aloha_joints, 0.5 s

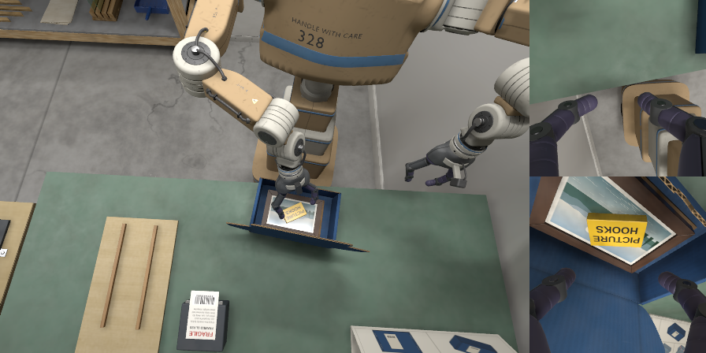R joints 92 6 -95 79 -62 -16 34, 513 -7 103, 40 29 -87, -58 81 0, 82, tips 0 -50 146, 0 49 147. L joints 127 46 -115 121 -73 10 -107, 388 295 177, 21 -4 -98, -1 -100 3, 39, tips 0 28 146, 0 -28 146. Torso joints 527. Base. Camera 656 -77 824, -29 -5 -96, -20 98 1
[2.211, 0.808, -2.010, 2.119, -1.277, 0.179, -1.868, 0.31, 0.000, 0.028, 0.146, 0.000, -0.028, 0.146, 1.613, 0.108, -1.650, 1.377, -1.075, -0.271, 0.598, 0.65, 0.000, -0.050, 0.146, 0.000, 0.049, 0.147, 0.527, 0.000, 0.000, 0.000]

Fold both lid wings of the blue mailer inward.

[2.211, 0.809, -2.010, 2.120, -1.277, 0.179, -1.868, 0.31, 0.000, 0.028, 0.146, 0.000, -0.028, 0.146, 1.612, 0.116, -1.650, 1.382, -1.075, -0.270, 0.595, 0.66, 0.000, -0.051, 0.146, 0.000, 0.050, 0.147, 0.527, 0.000, 0.000, 0.000]
